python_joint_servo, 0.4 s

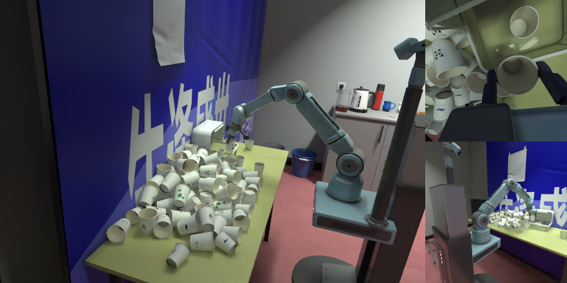R joints 11 42 -7 84 3 41 -29, 689 -153 162, 33 -3 -94, -11 -99 0, 59. Torso joints 432. Base. Camera 270 1438 743, 29 -90 -34, -94 -33 6
arm.servo_j([0.184, 0.730, -0.117, 1.468, 0.044, 0.720, -0.503])
arm.gripper.move(0.059)
torso.move(0.432)
base.move(0.000, 0.000, 0.000)

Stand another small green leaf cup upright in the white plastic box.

arm.servo_j([0.160, 0.876, -0.107, 1.382, 0.071, 0.642, -0.452])
